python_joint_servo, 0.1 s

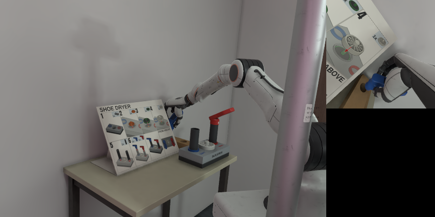R joints -2 57 55 49 28 -93, 958 118 125, 38 -1 -92, 72 62 30, 41, tips 21 34 177, 34 96 178, 9 98 178, -14 60 80, -31 59 72. Torso joints 465. Camera -451 497 481, 96 -22 -19, -22 -97 6
arm.servo_j([-0.028, 1.000, 0.961, 0.861, 0.495, -1.621])
arm.gripper.move(0.041)
arm.move_thumb(0.021, 0.034, 0.177)
arm.move_index(0.034, 0.096, 0.178)
arm.move_middle(0.009, 0.098, 0.178)
arm.move_ring(-0.014, 0.060, 0.080)
arm.move_little(-0.031, 0.059, 0.072)
torso.move(0.465)

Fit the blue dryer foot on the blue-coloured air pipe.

arm.servo_j([-0.025, 0.927, 0.997, 0.751, 0.485, -1.475])
arm.gripper.move(0.026)
arm.move_thumb(0.023, 0.061, 0.170)
arm.move_index(0.032, 0.084, 0.175)
arm.move_middle(0.008, 0.086, 0.174)
arm.move_ring(-0.015, 0.060, 0.080)
arm.move_little(-0.030, 0.059, 0.073)
